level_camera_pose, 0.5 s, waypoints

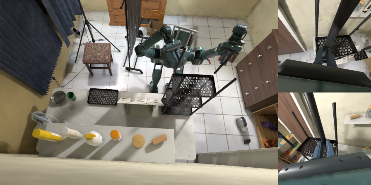R 270 849 589, 40 32 -86, -91 1 -42, 13. L 564 852 573, -29 65 -70, -92 1 39, 13. Base. Camera 1582, 2 92 39, 100 -2 0
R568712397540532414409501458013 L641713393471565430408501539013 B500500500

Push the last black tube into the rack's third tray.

R568719396540532414409501458000 L642719393471565430408501539000
